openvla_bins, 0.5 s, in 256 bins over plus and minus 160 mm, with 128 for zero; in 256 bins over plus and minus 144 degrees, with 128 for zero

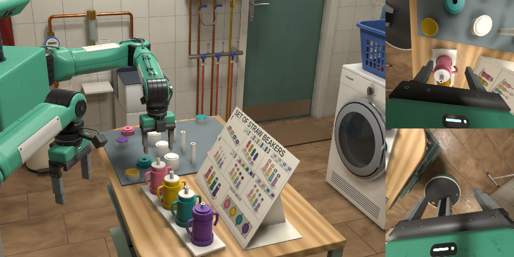R -287 139 1147, -2 91 41, -30 39 -87, 110. L -116 65 1606, 0 91 42, 94 -14 32, 76. Base. Camera 873, 2 -91 -41

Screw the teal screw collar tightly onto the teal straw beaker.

128 128 128 128 128 128 255 91 122 212 128 109 119 176 128 128 128
